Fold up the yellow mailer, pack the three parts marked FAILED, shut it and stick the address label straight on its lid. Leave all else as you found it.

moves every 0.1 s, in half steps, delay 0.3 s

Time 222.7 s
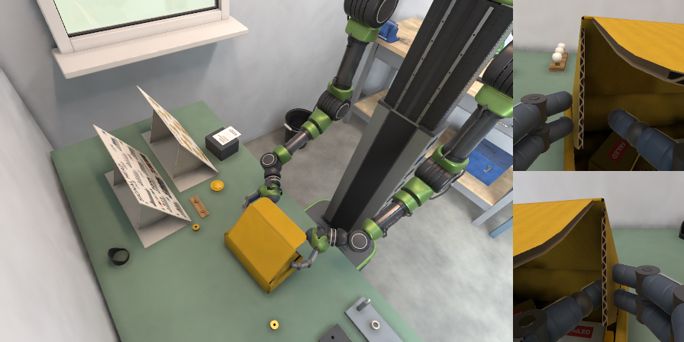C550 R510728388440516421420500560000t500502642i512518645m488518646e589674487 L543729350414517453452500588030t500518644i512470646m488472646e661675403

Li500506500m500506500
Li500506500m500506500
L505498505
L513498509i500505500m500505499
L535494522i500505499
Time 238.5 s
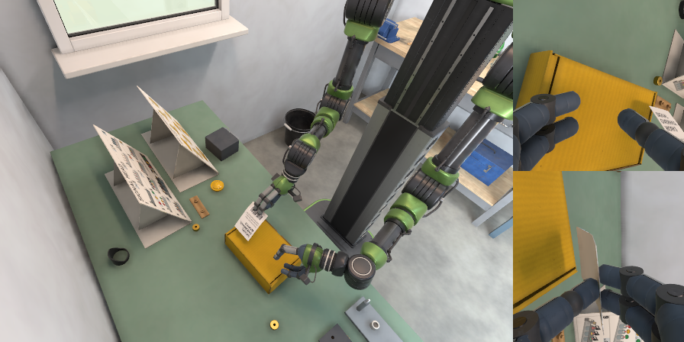C550 R519711381434549442464413468000t500493644i512507646m488506647e589674484 L535720341437575517438437547030t500524645i512477647m488477646e641671383

hold
hold
Rt500506498i500492497m500492496
hold
hold
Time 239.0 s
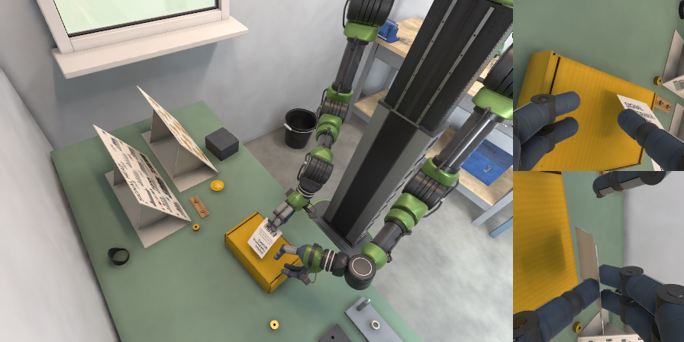C550 R528712369434550443463413467000t500493644i512507646m488506647e587674476 L535720341436575517438437547030t500524645i512477647m488477646e641671383

R499500504
hold
hold
hold
hold
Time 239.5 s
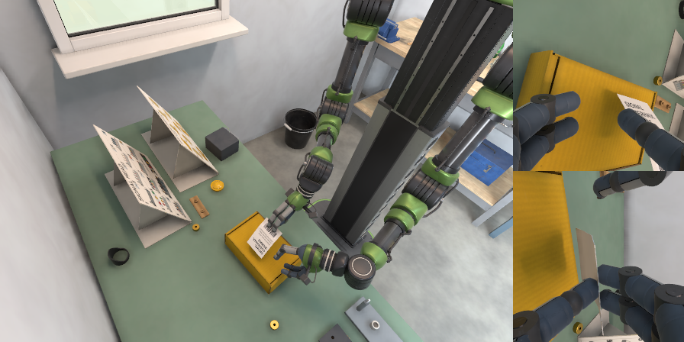C550 R528712369435550443463413467000t500493645i512506646m488506646e587674476 L535720341436575517438437547030t500524645i512477647m488477646e641671383

R491516496500496500500 L499502502
R481532491499494498500 L497506503500502500500
R481542491499492498500 L491510506
R488544495 L487516512
R503544503501498498500 L483520521
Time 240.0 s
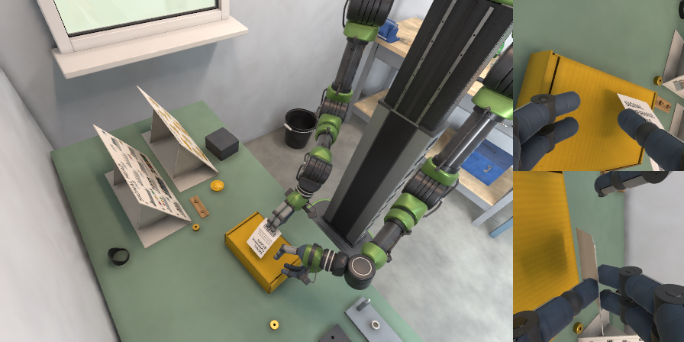C550 R527714368436550442463413466000t500493645i512506646m488506646e586674476 L535720341436575517438437547030t500524645i512477647m488477646e641671383

R514544513505500495500 L479522528
R522548521510500491500 L471522539
R527550524511500489500 L461522548
R525552522513500486500 L451524559
R519548518513500486500 L443524567
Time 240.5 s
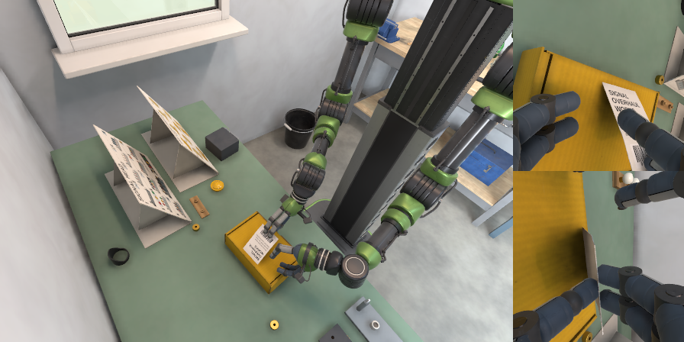C550 R527722368438552441462414465000t500493645i512506646m488506646e586674475 L532723344437575518439437547030t500524645i512477647m488477646e640671383

R511534511510500489500 L442526569
L445526566
L458530551
L472534536
L487534520
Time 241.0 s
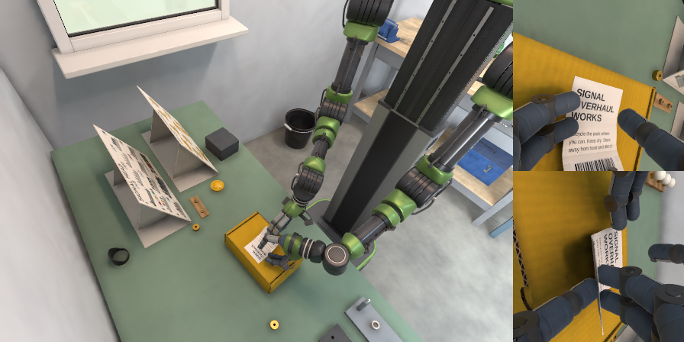C550 R530731372442561446456421459000t500493645i512506646m488506646e586674475 L522728355437575518438437548030t500524645i512477647m488477646e636670384

L497534511
R502498501 L502530506m500495502
Lm500492503
Lm500488504
Li500494502m500484505
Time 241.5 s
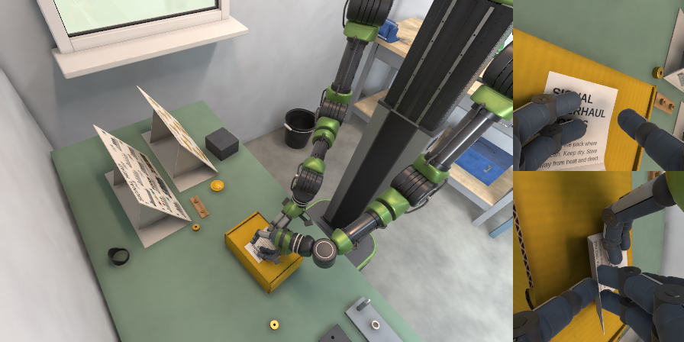C550 R530732372443562446455421458000t500492645i512505646m488506646e586673475 L518733360437575518439437548025t500524645i512479646m488485644e631669384

Li500493502m500481505
Li500492502m500479505
L505516505i500491503m500477505
Li500490503m500474505
Rt500506497i500496498m500495498 Li500489503m500473505
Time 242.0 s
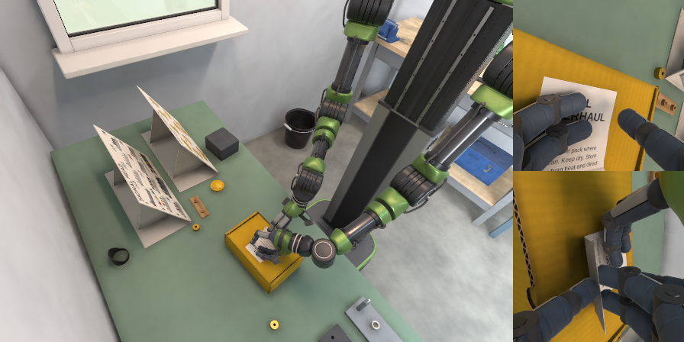C550 R531731372443562446455421458000t500492645i512505646m488506646e586673474 L517733360437576517438438548022t500524645i512482645m488488644e630668384

R501498502501500498500t500502499i500499499m500498499 Lm500471504
R502498501503500497500t500499500i500501500m500501500 Li500488503m500470504
R503498503505500495500t500498500i500502500m500502500 Lm500468504
R508500506507500494500t500499500i500501500m500501500 Li500488503m500467504
R511502510508500492500t500499500i500502500m500502500 Lm500466503
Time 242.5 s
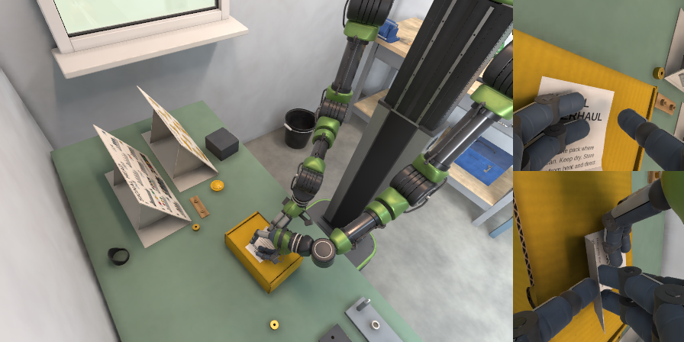C550 R531731372443562446455422458000t500492645i512506646m488506647e585673474 L517733360437575517438437548024t500524645i512480646m488486645e630668384

R513502511510500491500t500497500i500504500m500504500 Li500488503m500464503
R514502513508500492500t500495499i500506500m500506500 Li500487503m500463503
R516502514506500492500t500495499i500505501 Lm500462502
R519502518505500495500 Lm500462502
R522500521t500498499m500502500 Li500488502m500462502
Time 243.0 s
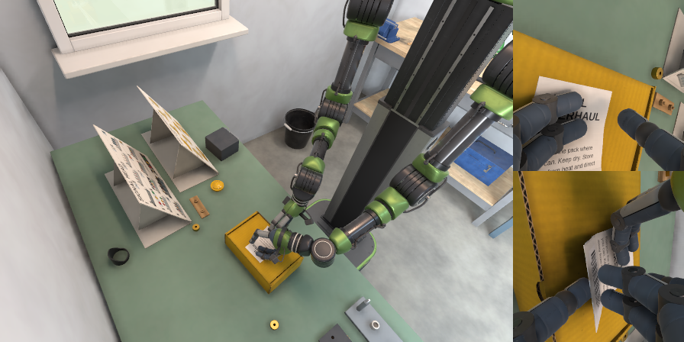C550 R532732373446567449451426454005t500487646i512509646m488509646e585673473 L517733360437575518438437548026t500524645i512478646m488483645e630668384

Ri500501500 Lm500461502
R517500518 Li500488502m500460502
Rt500499499 Li500488502m500460502
Lm500460502
Rt500501500 Lm500459502
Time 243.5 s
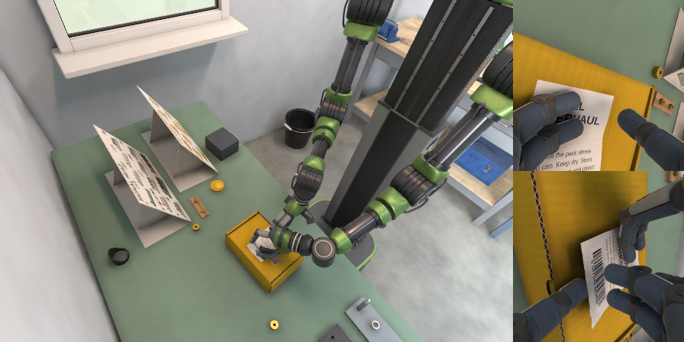C550 R534732375447569450449427453013t500484646i512513647m488514647e585673474 L517732360437576518438437547028t500524645i512477647m488481645e631668384

R499500498 Lm500459502
Li500490502m500459502
Rt500501500
R499502496 Li500491502
R497502495
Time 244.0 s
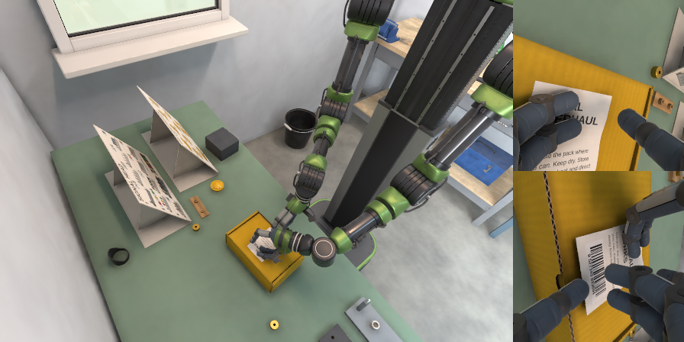C550 R535732376448569451449428453013t500484645i512514646m488514647e586674475 L517732360437575518438437547029t500524645i512476647m488479645e631668384

hold
R497502495
hold
Li500492501
hold
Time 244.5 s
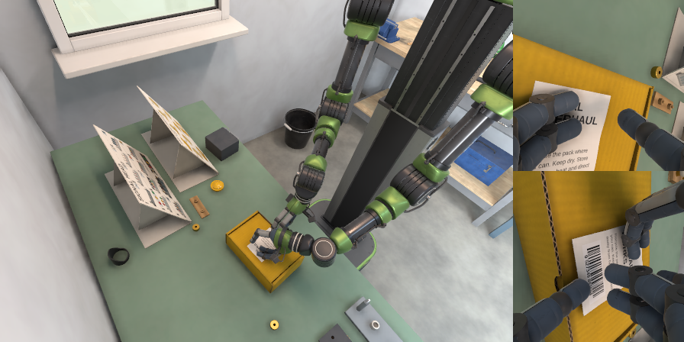C550 R535732376448569451449428453012t500485645i512514646m488514647e586673475 L517732360437575518438437547029t500524645i512476647m488479645e631668384

hold
R513490509t500495500i500506500m500506500 L507514504500498500500t500502500i500490501m500456501
R523480525t500486500i500515500m500514500 L508500508
R526464551t500479500i500522500m500521500 L508486508m500456501
R520450575t500477500i500524500m500524500 L513478509
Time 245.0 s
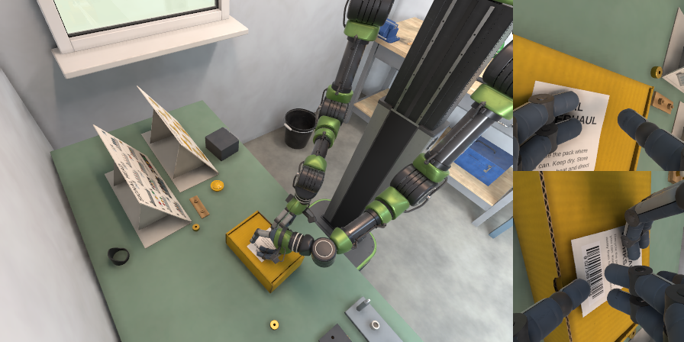C550 R535732376448569451449428453012t500484645i512514646m488514647e586673475 L517732360437575518438437547029t500524645i512476647m488480645e631668384

R502438601 L522476519i500501500
R485434620t500491500 L532478533i500507499m500469499
R464438628 L546490548i500508499m500478499
R451446627 L554502556m500487499
R446458614 L549518551m500496500
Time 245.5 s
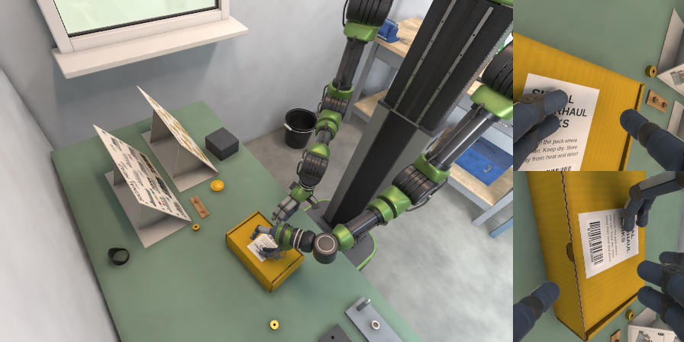C550 R538724387448570451449428453065t500458645i512541647m488541647e589675485 L518728362437575517438437547046t500526645i512468648m488458648e634670386

R447470597 L537532538m500502500
R462482566 L525542522m500506501
R477492539 L516546512m500507501
L508538508m500505501
L503526505m500500501
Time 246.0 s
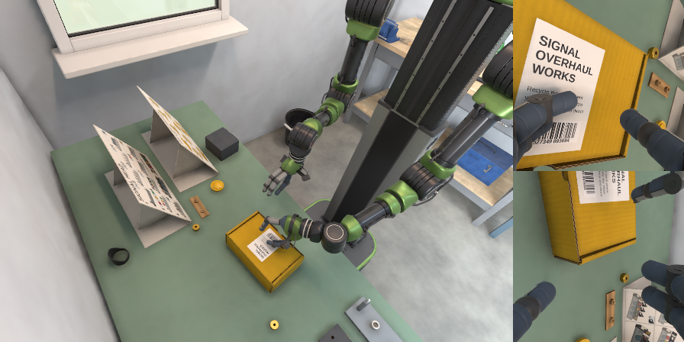C550 R529715409448570450449428453069t500456645i512543647m488543647e597674498 L526728370436575517438437547043t500526645i512475647m488457648e644673393

L502506506m500496502
L500484506501498502500t500505500i500495500m500487502
L495454512t500513501i500487500m500475502
L497426511t500517500i500483500m500468499
R502498501 L522412498m500472498
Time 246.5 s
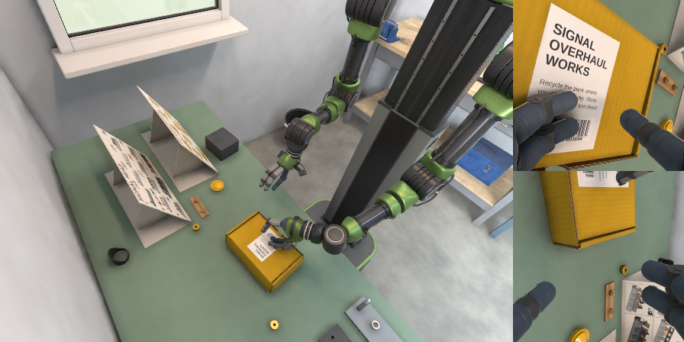C550 R527715412448570451449428453069t500456645i512543647m488543647e599673499 L527732371437576517438438547034t500527645i512475647m488477646e644673393

L554412479m500494499
L591418455m500508500
L616424438m500511500
L639430425m500508500
L654434419
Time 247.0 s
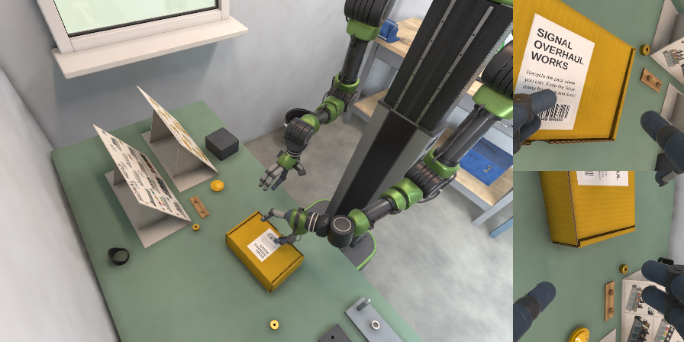C550 R527715412448570451449428453069t500456645i512543647m488543647e599674499 L530719370436575517438437547074t500544645i512458647m488447647e649674396

L660440416
L652448418
L612464439
L567480465
hold
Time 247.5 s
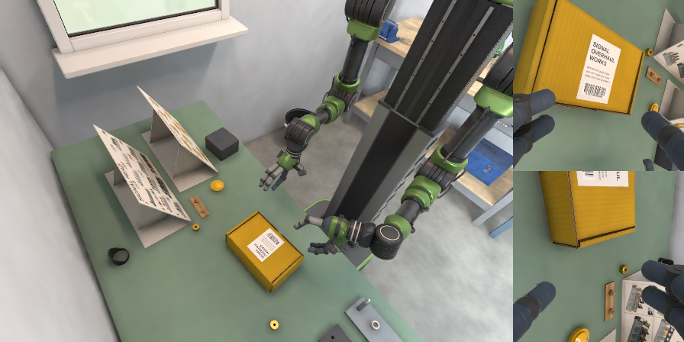C550 R527715412448570451449428453069t500456645i512543647m488543647e599673499 L556706356436575517438437546070t500544645i512457647m488457647e660675402

hold
L504498499
hold
hold
hold
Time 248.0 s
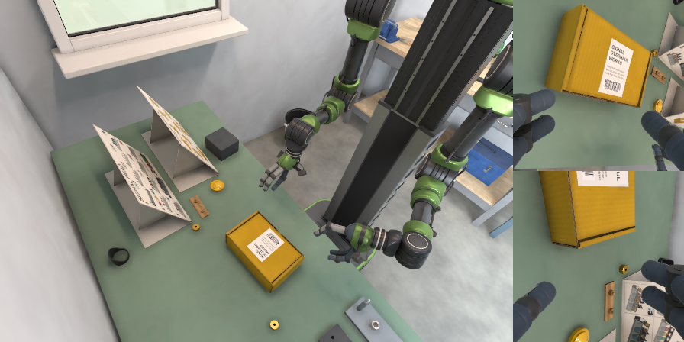C550 R527715412448570451449428453069t500456645i512543647m488543647e599674499 L567703350436575517438437546070t500544645i512457647m488457647e661674404

R503498503
R503498505 L499500502
hold
hold
hold
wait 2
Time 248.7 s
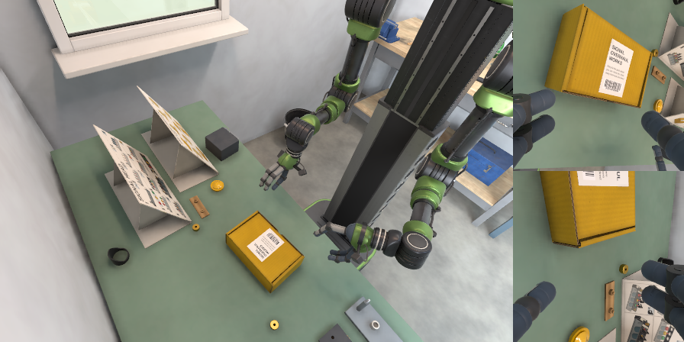C550 R527715412448570451449428453069t500456645i512543647m488543647e599673499 L567703350436575517438437546070t500544645i512457647m488457647e661674404

hold
hold
hold
hold
hold
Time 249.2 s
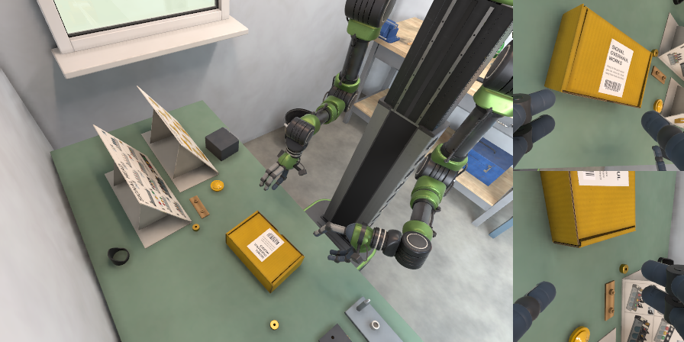C550 R527715412448570451449428453069t500456645i512543647m488543647e600673500 L567703350436575517438437546070t500544645i512457647m488457647e661674404

hold
hold
hold
hold
hold
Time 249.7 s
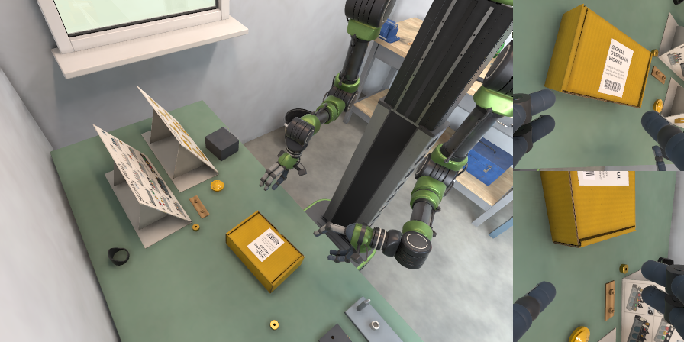C550 R527715412448570451449428453069t500456645i512543647m488543647e600673500 L567703350436575517438437546070t500544645i512457647m488457647e661674404

done
